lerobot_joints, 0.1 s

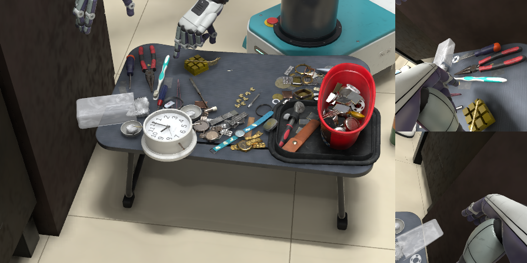R joints 97 14 -124 86 -143 55 -75, 624 2 232, 0 0 -100, 100 0 0, 93, tips 15 -10 122, 21 103 119, 4 105 123, -13 105 119, -28 101 98. L joints 8 11 -44 94 -28 -57 56, 404 10 66, 0 0 -100, -100 -1 0, 65, tips 15 8 122, 17 -102 119, 5 -41 96, -9 -31 78, -18 -32 70. Torso joints 158. Camera 1130 1099 984, -41 -61 -68, -81 58 -4
{"right_j1.pos": 96.9, "right_j2.pos": 13.9, "right_j3.pos": -123.5, "right_j4.pos": 86.0, "right_j5.pos": -143.2, "right_j6.pos": 54.8, "right_j7.pos": -75.4, "right_grip.pos": 100, "right_thumb_x.pos": 14.8, "right_thumb_y.pos": -9.7, "right_thumb_z.pos": 122.0, "right_index_x.pos": 21.3, "right_index_y.pos": 103.4, "right_index_z.pos": 119.1, "right_middle_x.pos": 3.9, "right_middle_y.pos": 105.1, "right_middle_z.pos": 122.9, "right_ring_x.pos": -12.6, "right_ring_y.pos": 105.4, "right_ring_z.pos": 119.5, "right_little_x.pos": -28.4, "right_little_y.pos": 101.5, "right_little_z.pos": 98.4, "left_j1.pos": 8.3, "left_j2.pos": 10.8, "left_j3.pos": -43.9, "left_j4.pos": 93.5, "left_j5.pos": -27.6, "left_j6.pos": -56.6, "left_j7.pos": 56.3, "left_grip.pos": 70, "left_thumb_x.pos": 15.1, "left_thumb_y.pos": 8.1, "left_thumb_z.pos": 122.1, "left_index_x.pos": 16.5, "left_index_y.pos": -102.1, "left_index_z.pos": 119.1, "left_middle_x.pos": 5.5, "left_middle_y.pos": -41.3, "left_middle_z.pos": 96.2, "left_ring_x.pos": -8.7, "left_ring_y.pos": -31.0, "left_ring_z.pos": 78.3, "left_little_x.pos": -18.5, "left_little_y.pos": -31.9, "left_little_z.pos": 70.1, "t1.pos": 158.0}

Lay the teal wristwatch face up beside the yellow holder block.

{"right_j1.pos": 97.0, "right_j2.pos": 13.9, "right_j3.pos": -123.5, "right_j4.pos": 86.0, "right_j5.pos": -143.2, "right_j6.pos": 54.8, "right_j7.pos": -75.4, "right_grip.pos": 100, "right_thumb_x.pos": 14.8, "right_thumb_y.pos": -9.7, "right_thumb_z.pos": 122.0, "right_index_x.pos": 21.3, "right_index_y.pos": 103.4, "right_index_z.pos": 119.1, "right_middle_x.pos": 3.9, "right_middle_y.pos": 105.1, "right_middle_z.pos": 122.9, "right_ring_x.pos": -12.6, "right_ring_y.pos": 105.3, "right_ring_z.pos": 119.5, "right_little_x.pos": -28.4, "right_little_y.pos": 101.5, "right_little_z.pos": 98.4, "left_j1.pos": 8.3, "left_j2.pos": 10.8, "left_j3.pos": -43.9, "left_j4.pos": 93.5, "left_j5.pos": -27.6, "left_j6.pos": -56.6, "left_j7.pos": 56.3, "left_grip.pos": 70, "left_thumb_x.pos": 15.3, "left_thumb_y.pos": 9.2, "left_thumb_z.pos": 121.8, "left_index_x.pos": 16.3, "left_index_y.pos": -102.9, "left_index_z.pos": 118.4, "left_middle_x.pos": 6.4, "left_middle_y.pos": -36.7, "left_middle_z.pos": 87.6, "left_ring_x.pos": -9.0, "left_ring_y.pos": -31.2, "left_ring_z.pos": 77.4, "left_little_x.pos": -17.7, "left_little_y.pos": -32.3, "left_little_z.pos": 69.8, "t1.pos": 158.0}
